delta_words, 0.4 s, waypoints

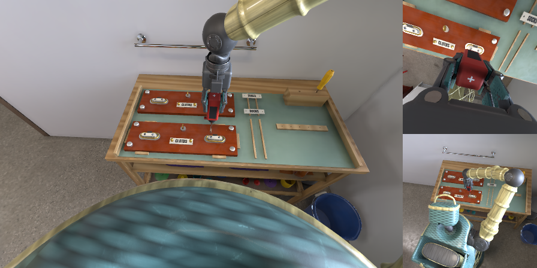R 42 439 428, -2 100 0, 100 2 -6, 42. Base. Camera 699, 0 82 57, 100 0 0

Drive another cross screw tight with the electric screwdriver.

R right 1 down 12 tipaway 0 close 10 B500500500
